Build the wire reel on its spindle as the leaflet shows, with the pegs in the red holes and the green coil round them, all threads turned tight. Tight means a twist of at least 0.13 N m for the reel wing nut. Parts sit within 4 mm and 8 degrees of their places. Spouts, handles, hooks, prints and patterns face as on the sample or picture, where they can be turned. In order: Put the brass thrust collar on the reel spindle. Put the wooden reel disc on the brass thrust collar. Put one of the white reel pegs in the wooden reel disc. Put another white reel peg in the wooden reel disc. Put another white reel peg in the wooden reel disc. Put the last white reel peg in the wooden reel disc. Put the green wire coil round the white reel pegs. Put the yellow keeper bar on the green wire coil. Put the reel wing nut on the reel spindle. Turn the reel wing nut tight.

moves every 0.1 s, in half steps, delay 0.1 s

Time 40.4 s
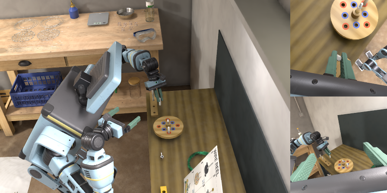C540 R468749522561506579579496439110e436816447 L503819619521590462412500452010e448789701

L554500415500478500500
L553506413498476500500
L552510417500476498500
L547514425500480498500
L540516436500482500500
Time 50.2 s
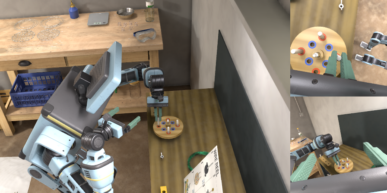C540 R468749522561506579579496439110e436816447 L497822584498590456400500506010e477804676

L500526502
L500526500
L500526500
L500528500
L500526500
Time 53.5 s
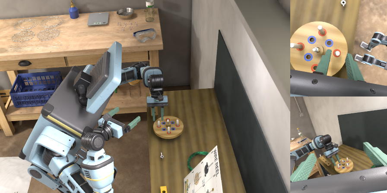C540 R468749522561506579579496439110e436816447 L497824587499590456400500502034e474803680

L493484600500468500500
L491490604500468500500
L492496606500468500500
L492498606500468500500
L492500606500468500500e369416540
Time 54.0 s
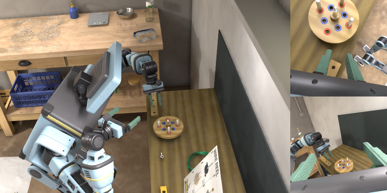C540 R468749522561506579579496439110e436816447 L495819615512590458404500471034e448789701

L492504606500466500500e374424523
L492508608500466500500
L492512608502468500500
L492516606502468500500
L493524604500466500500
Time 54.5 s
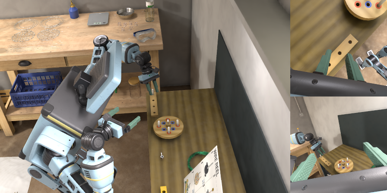C540 R468749522561506579579496439110e436816447 L493821644525590464418500443034e415769706

L492534590500468500500
L493544573502474500500e464494493
L497546544502484500500e485498497
L501544516500492500500e504502501
L501540504
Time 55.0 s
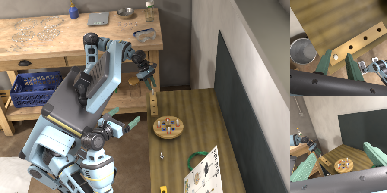C540 R468749522561506579579496439110e436816447 L491831665534590471435500424034e401764704

L500530500
L500516498
L500504498
hold
hold
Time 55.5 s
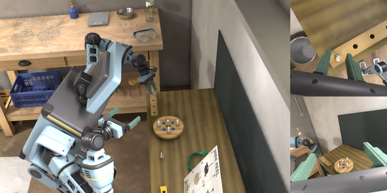C540 R468749522561506579579496439110e436816447 L491837665534590472436500423034e403764705

L500500500500500500472
hold
hold
hold
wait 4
L500488500
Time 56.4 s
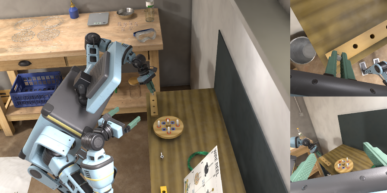C540 R468749522561506579579496439110e436816447 L491837665534590472436500423010e403764705

L500474500
L501462496
L503454487500502500500
L511446463500506500500
L519442437500508500500
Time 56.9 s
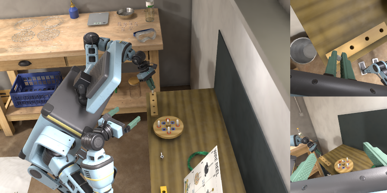C540 R468749522561506579579496439110e436816447 L492830664534590472436500423010e402763704

L527454415500510500500e564522511
L530470402500510500500
L531482397498510500500
L531488395498510500500
L531496395500508500500
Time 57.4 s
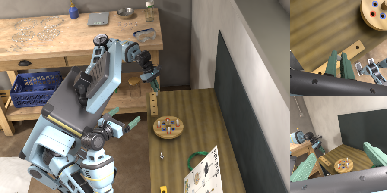C540 R468749522561506579579496439110e436816447 L498819644531590470430500429010e421770706

L531502395500508500500
L533506395498510500500e640610446
L531510395500510500500
L528514402500510500500
L524516413500508500500
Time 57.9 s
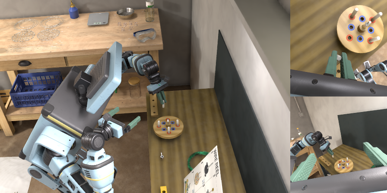C540 R468749522561507579579496439110e437816447 L507819613528590467423500436010e458797695

L517514437500506500500
L510508459500504498500
L504504481
hold
hold
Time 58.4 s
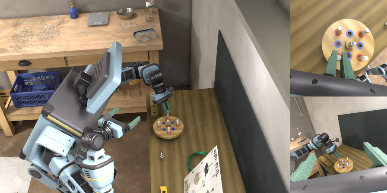C540 R468749522561506579579496439110e436816447 L511822598527590465420500440010e471805683

L500510500
L498520498
L498524498
L500524500
L500524502
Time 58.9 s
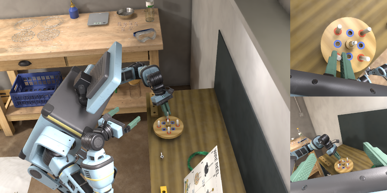C540 R468749522561506579579496439110e436816447 L511825598527590465420500440010e470806683

L500526502
L500528500
L500528500
L500524500
hold
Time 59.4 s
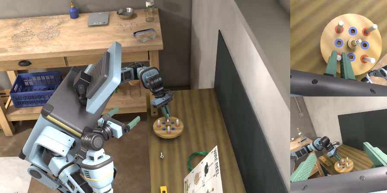C540 R467749522561506579579496439110e436816447 L511829598528589464420500440010e469808685

L500522498
hold
L500520498
L500512498
L500502498
L500496498
L500490498
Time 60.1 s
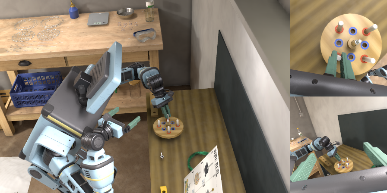C540 R468749522561506579579496439110e436816447 L511829598527590465420500440010e469808684

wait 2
L500496498
hold
L500498498
L500506498
L500514498
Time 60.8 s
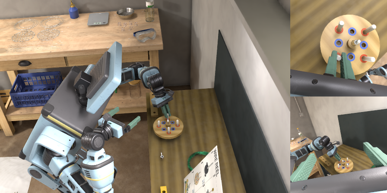C540 R468749522561506579579496439110e436816447 L511828598526590466420500440010e470807684

L500512500
L500506500500500502524
L500502498
L500500498
L500496500
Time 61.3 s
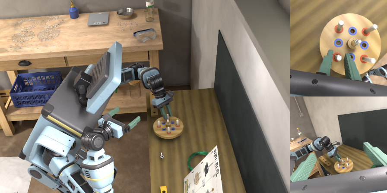C540 R468749522561506579579496439110e436816447 L511830598526590465420500440033e469808684

L500498502
hold
hold
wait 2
L500488500
L500474498
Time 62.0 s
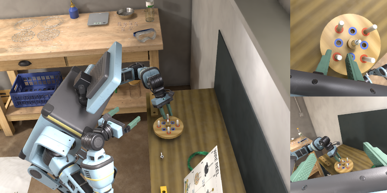C540 R468749522561506579579496439110e436816447 L511829598526590465420500440034e469808684

L503458495500492498500
L509450486500484498500
L527450462498476498500
L544456436497468497500e566488418
L555476421499464496500
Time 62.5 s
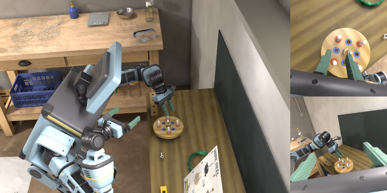C540 R468749522561506579579496439110e436816447 L514818594531589468428500431034e477806677

L559494414499462496508
L557510414499464496500
L557520414499464496500
L558528416497462497500
L558532416497462497500
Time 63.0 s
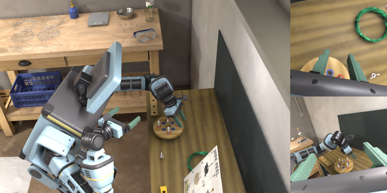C540 R468749522561506579579496439110e436816447 L531818569543588481459501409042e492805649

L554538419499464494500
L553544423499464494500
L548546428497466497500e504486415
L542544438497470497500e501482426
L532536456499476496500
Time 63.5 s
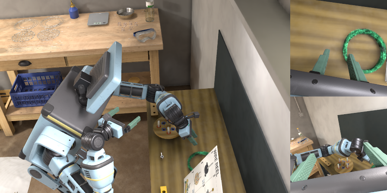C540 R468749522561507579579496439110e436815447 L544827549549587495489500401042e495804622

L519528475500486498500
L510514490500494498500
hold
hold
hold
L506512499
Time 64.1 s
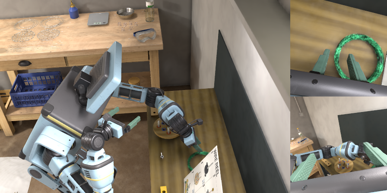C540 R468749522561506579579496439110e436816447 L549833542552586501501500400042e495803613

L510522500
L511538502
L511546502
L508542500
L502528500
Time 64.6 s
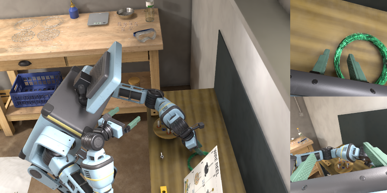C540 R468749522561506579579496439110e436816447 L551841542551586501501500400042e494806613

L500514500
L500504500
hold
hold
L500500500500500500466
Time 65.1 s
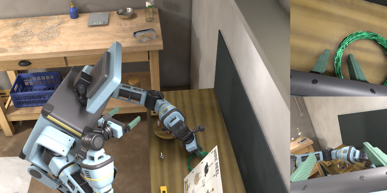C540 R468749522561506579579496439110e436816447 L551845542551586501501500400042e494808613

hold
hold
hold
hold
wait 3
L500488500
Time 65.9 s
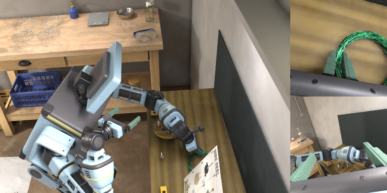C540 R468749522561506579579496439110e436816447 L551845542551586501501500400014e494808613

L500472500500502500500
L498448500498512500500
L495428505498520500500
L490414521498526500500
L483410534498530500500
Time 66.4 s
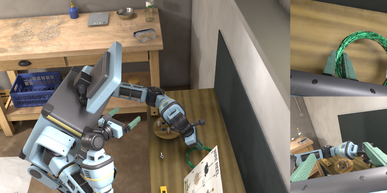C540 R468749522561506579579496439110e436816447 L550832543551586495490500401014e495804615

L474418551498532500500
L467430564498532500500
L463446577500532500500
L459460584500532500500
L455472587498532500500
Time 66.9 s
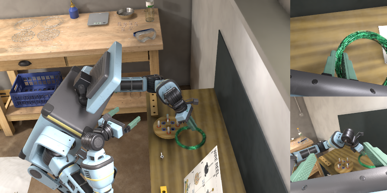C540 R468749522561506579579496439110e436816447 L543814558548586481463500407014e496797636

L454482592498532502500
L454492594500532502500
L456498591500532500500
L457506587500530500500
L461510578498528502500
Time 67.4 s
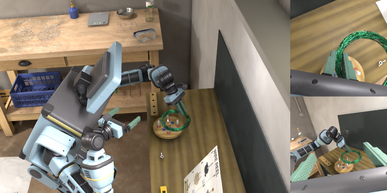C540 R468749522561506579579496439110e436816447 L530810585539585466434501425014e486799665

L471510557498520502500
L483508534500512502500
L493504516
L497502505
L498500500498500500500
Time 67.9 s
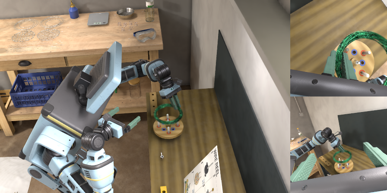C540 R468749522561506579579496439110e436816447 L524812596534586461424500435014e476799679

hold
hold
L500514502
L498528502
L498540502498500500500
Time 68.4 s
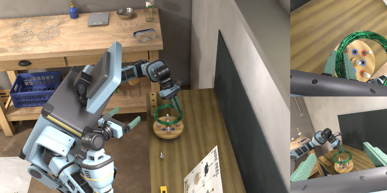C540 R468749522561506579579496439110e436816447 L524813596534586461424500435014e475800680

L498544500
L498544500
L500540500
L500536500
L500536500
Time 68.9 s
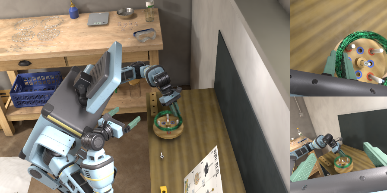C540 R468749522561506579579496439110e436816447 L524826596534585460424500435014e472804682

L500532500
L498526500
L498516500
hold
hold
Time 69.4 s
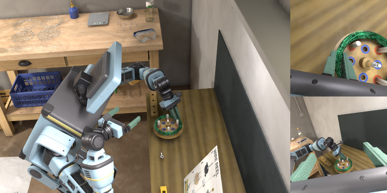C540 R468749522561506579579496439110e436816447 L524833596534585460424499435014e470807683

L500500500500500498516
hold
hold
hold
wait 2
R506508491496498501500 L500488500
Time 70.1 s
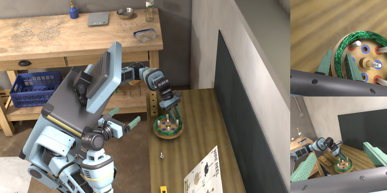C540 R468749522561506579579496439110e436816447 L524833596534585460424500435030e470807684

R516520478491494504500 L500474500
R528540459485490507500 L500462500
R537558445477486509500 L500452502500496502500
R544570437473482510500 L501432512500492502500e512470498
R546578437471482510500 L499414525500490500500
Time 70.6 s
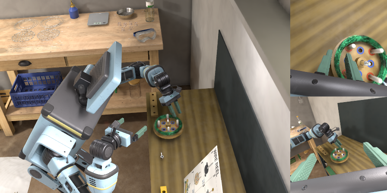C540 R475759512553521582585492448110e431819444 L524823597535585461426499433030e472804683

R544584437470482511500e484508493 L498412547500488500500
R540586438470482511460e489504494 L496418566500486502500
R539588441470482511460 L496432585500486502500
R539592441470482511460 L494448597502486502500
R537592443470482511462e483478477 L494464606502486502500
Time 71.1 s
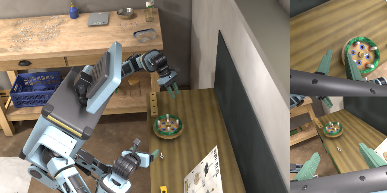C540 R486783495534548581594489467084e427822442 L523802614539586466434500425030e468794688

R535594445470482513500e478462466 L495476610500486500500
R531594444470482511500e484460471 L495488610500486500500
R532598446470482511500e496466482 L495496610500486502500
R532600448470482511500e504468491 L494504606502486502500
R530598451470482511500e512470498 L496510595502488500500
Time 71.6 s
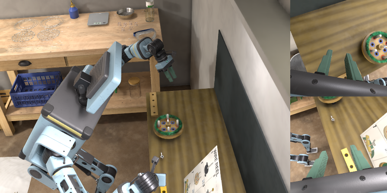C540 R495810480514572568599493487053e423814436 L522797644542586472445499416030e448786701

R527592453471484508500e517476503 L497510570500492500500
R522584459475484507500e521490510 L497508544500494502500
R516564468481488506500e521496512 L500504520
R512540481489494504500e511492506
R504520491494498501500
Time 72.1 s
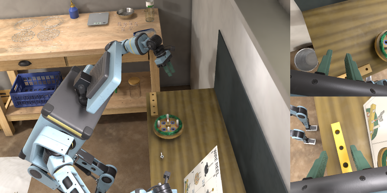C540 R501832469499586552600500502053e428809437 L521799657543587475450500413030e435781706

hold
R500500500498500500500
hold
R500498502500500500500
R500500502
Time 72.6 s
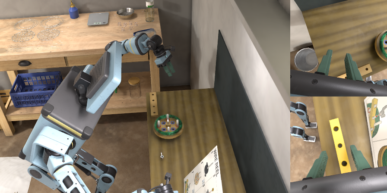C540 R502833469498587550600500502053e429808437 L521799657543587475450500413030e435781705

R502508510
R502520520500498500500
R501536526500496500500
R502548528500496500500
R502544518500496500500
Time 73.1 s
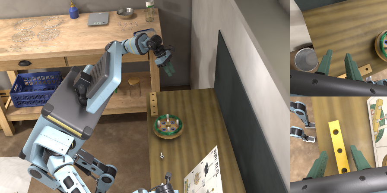C540 R502839473498587550600500504053e429810438 L521799657543587475450500413030e435781705

R501530506
R500516500
hold
hold
hold
R500500500500500500466
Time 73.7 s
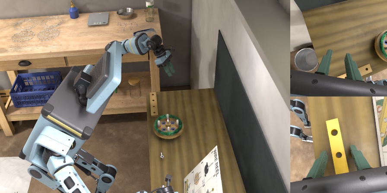C540 R502845475497587550600500506053e429813439 L521799657543587475450500413030e435781705

hold
hold
hold
hold
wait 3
R500486500
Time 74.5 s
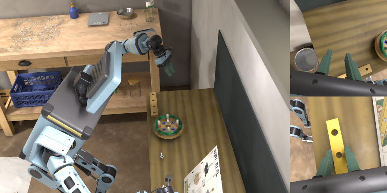C540 R502845475497587550600500506028e429813439 L521799657543587475450500413030e435781705

R500470502
R501448512
R502432528500502500500
R505426550
R505432571
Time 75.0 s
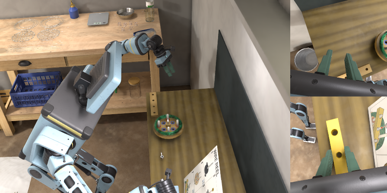C540 R502837477497587550600500505028e431810440 L521799657543587475450500413030e435781705

R505442583e530468516
R507454591502502500500e533468520
R508462594
R509470598500502500500
R509476598 L500502500
